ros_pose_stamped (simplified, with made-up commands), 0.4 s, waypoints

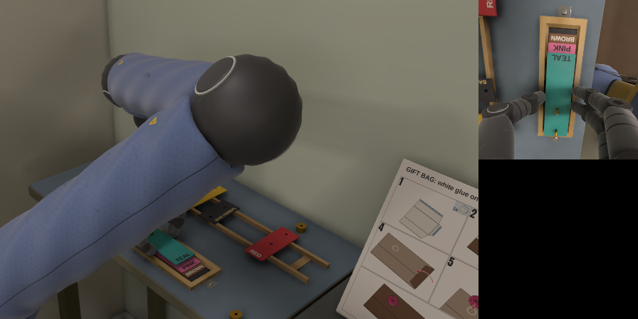R 498 -66 33, 1 -1 -100, -96 -27 0, 47, tips 0 -35 176, 15 35 178, -15 34 178. Base. Camera 90 -1007 775, 46 74 -48, 86 -51 4
pose: {position: {x: 0.4981, y: -0.0665, z: 0.0328}, orientation: {x: 0.796, y: -0.606, z: 0.005, w: 0.002}}
gripper: {position: 0.0466}
thumb: {thumb_x: 0.0000, thumb_y: -0.0348, thumb_z: 0.1765}
index: {index_x: 0.0152, index_y: 0.0345, index_z: 0.1780}
middle: {middle_x: -0.0152, middle_y: 0.0340, middle_z: 0.1782}
base: {forward: 0.0000, left: 0.0000, turn_left: 0.000}

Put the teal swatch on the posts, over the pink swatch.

pose: {position: {x: 0.4979, y: -0.0661, z: 0.0330}, orientation: {x: 0.796, y: -0.606, z: 0.005, w: 0.002}}
gripper: {position: 0.0549}
thumb: {thumb_x: 0.0000, thumb_y: -0.0396, thumb_z: 0.1765}
index: {index_x: 0.0152, index_y: 0.0375, index_z: 0.1780}
middle: {middle_x: -0.0152, middle_y: 0.0381, middle_z: 0.1782}
